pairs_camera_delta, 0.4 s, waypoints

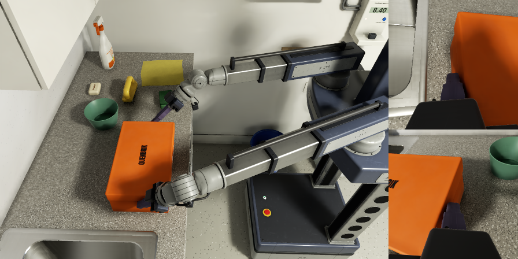R -156 -31 1149, -71 65 25, -22 -55 81, 0. L -172 242 942, -62 36 70, 3 -88 48, 0. Camera 945, 1 -68 -74

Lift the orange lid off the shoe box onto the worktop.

R: position x=+0 y=-31 z=-37 rotation rx=-0.3 ry=-0.3 rz=+0.1 grip=+1 | L: position x=+0 y=-35 z=-33 rotation rx=+0.2 ry=+0.0 rz=+0.1
